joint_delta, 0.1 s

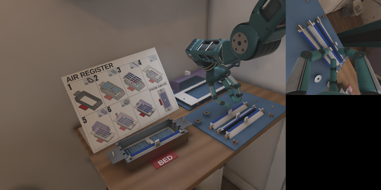R joints 2 27 51 -37 -89 -142, 401 -100 88, -67 -14 -73, -53 77 34, 30, tips 0 -23 152, 20 12 152, -20 12 153. Torso joints 841. Base. Camera -96 422 525, 83 -27 -49, -37 -92 -12

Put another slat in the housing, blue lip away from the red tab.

R499492492497513509500t500500500i500500500m500500500 B500500500
